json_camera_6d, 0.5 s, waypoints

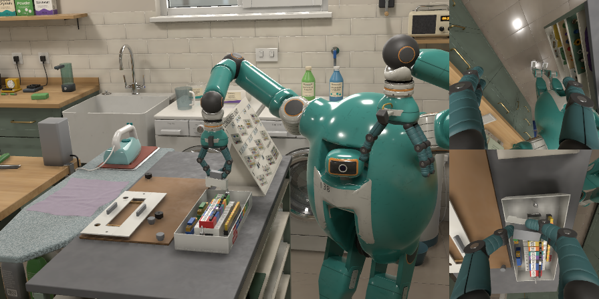R -28 74 1821, 5 95 30, 97 3 -25, 26, tips 0 -24 145, 12 10 142, -12 30 147. L 366 26 1196, 4 95 30, -72 -18 67, 126, tips 0 75 145, 12 -74 147, -12 -74 147. Base. Camera 1647, -5 -95 -30
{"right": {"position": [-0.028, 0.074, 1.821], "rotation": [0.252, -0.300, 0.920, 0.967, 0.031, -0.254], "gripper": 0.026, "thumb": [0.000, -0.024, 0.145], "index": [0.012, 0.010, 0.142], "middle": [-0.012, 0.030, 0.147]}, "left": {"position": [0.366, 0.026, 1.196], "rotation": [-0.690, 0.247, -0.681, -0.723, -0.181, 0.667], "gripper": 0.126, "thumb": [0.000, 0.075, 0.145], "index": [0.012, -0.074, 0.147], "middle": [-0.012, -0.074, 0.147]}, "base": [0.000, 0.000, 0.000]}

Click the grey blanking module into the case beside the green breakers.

{"right": {"position": [-0.001, 0.108, 1.814], "rotation": [0.028, -0.298, 0.954, 0.998, -0.040, -0.042], "gripper": 0.012, "thumb": [0.000, -0.008, 0.139], "index": [0.012, 0.010, 0.142], "middle": [-0.012, 0.006, 0.140]}, "left": {"position": [0.366, 0.026, 1.196], "rotation": [-0.690, 0.247, -0.681, -0.723, -0.181, 0.667], "gripper": 0.126, "thumb": [0.000, 0.075, 0.145], "index": [0.012, -0.074, 0.147], "middle": [-0.012, -0.074, 0.147]}, "base": [0.000, 0.000, 0.000]}
